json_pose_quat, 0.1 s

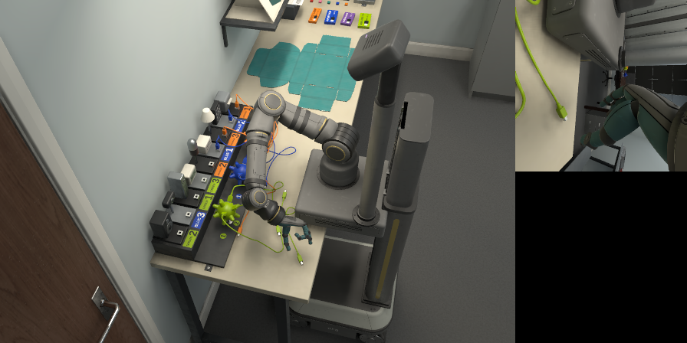R 127 319 87, -32 51 -80, -84 -54 0, 41, tips 13 3 104, 13 75 106, 5 37 63. Base. Camera -69 1160 1491, 22 -60 -77, -96 -27 -7
{"arm": {"position": [0.127, 0.319, 0.087], "rotation": [0.152, -0.831, 0.457, 0.279], "gripper": 0.041, "thumb": [0.013, 0.003, 0.104], "index": [0.013, 0.075, 0.106], "middle": [0.005, 0.037, 0.063]}, "base": [0.000, 0.000, 0.000]}

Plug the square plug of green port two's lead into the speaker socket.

{"arm": {"position": [0.128, 0.317, 0.059], "rotation": [0.155, -0.829, 0.459, 0.278], "gripper": 0.025, "thumb": [0.013, 0.016, 0.104], "index": [0.013, 0.066, 0.105]}}
